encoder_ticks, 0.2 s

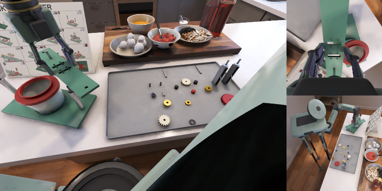R joints -52 120 66 100 55 105 -69, 639 -59 176, 0 0 -100, -17 99 0, 60. Torso joints 612. Base. Head -40 50. Camera 215 -49 421, 49 -41 -77, -64 -76 0
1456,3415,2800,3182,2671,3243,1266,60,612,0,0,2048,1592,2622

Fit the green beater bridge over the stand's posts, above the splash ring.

1393,3423,2822,3141,2685,3247,1194,50,612,0,0,2048,1592,2622
